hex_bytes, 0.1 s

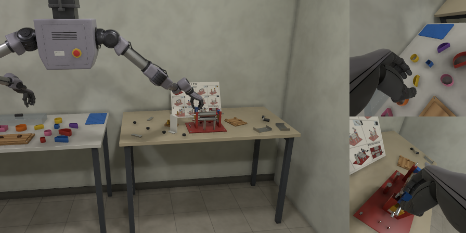R 159 660 2029, -2 100 9, 98 0 22, 19, tips 16 31 124, 22 66 125, 5 64 125, -12 62 122, -31 61 109. L -993 591 1880, 0 100 1, -23 1 -97, 31, tips 15 -24 124, 23 -70 125, 5 -70 125, -13 -70 121, -33 -71 109. Base. Camera 822, 0 34 94, 100 0 0

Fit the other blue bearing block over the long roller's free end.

7FC80081D800800800F467F37FA80A800800800800800800800800800800800800800800800800800800AD5800800800800800800800800800800800800800800800800800800
